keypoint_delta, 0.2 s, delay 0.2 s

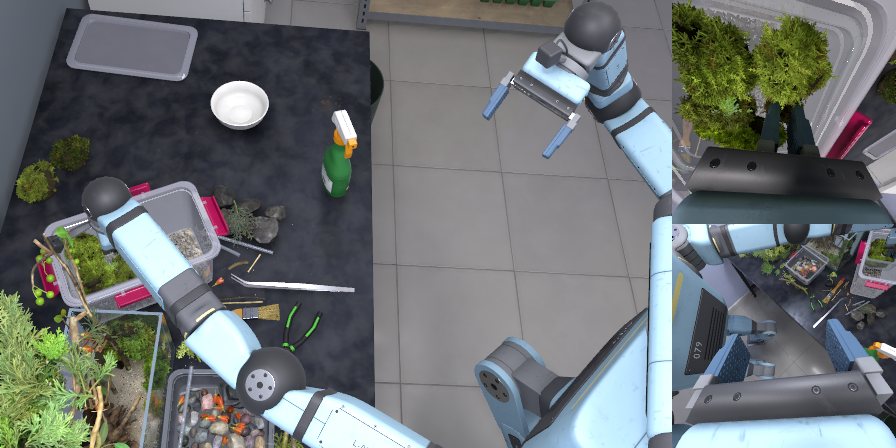R 343 780 619, -51 60 -62, -79 -2 62, 94. L -310 1142 604, -16 98 13, -41 -19 89, 13. Camera 1268, 8 87 49, 100 -9 0

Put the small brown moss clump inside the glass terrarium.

R500500500 L503496496501502493497500501
